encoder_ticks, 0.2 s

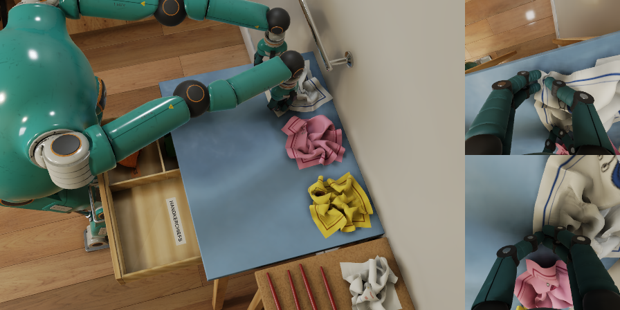R joints 111 8 -59 4 73 -83 -2, 677 -58 780, 0 1 -100, 94 35 1, 0, tips 0 -6 146, 12 8 147, -12 6 147. L joints 113 15 -109 13 -57 79 1, 685 87 777, 0 0 -100, 95 -31 0, 5, tips 0 12 146, 12 -10 146, -12 -10 146. Torso joints 390. Base. Camera 260 -766 2180, 15 38 -91, 96 -26 5
3313,2143,1381,2090,2880,1103,2023,0,0,-6,146,12,8,147,-12,6,147,3335,2220,810,2194,1395,2944,2061,5,0,12,146,12,-10,146,-12,-10,146,390,0,0,2048

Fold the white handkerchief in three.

3312,2144,1380,2093,2880,1102,2024,0,0,-2,146,12,2,146,-12,0,147,3328,2214,814,2179,1396,2947,2053,0,0,7,146,12,-5,146,-12,-5,146,390,0,0,2048
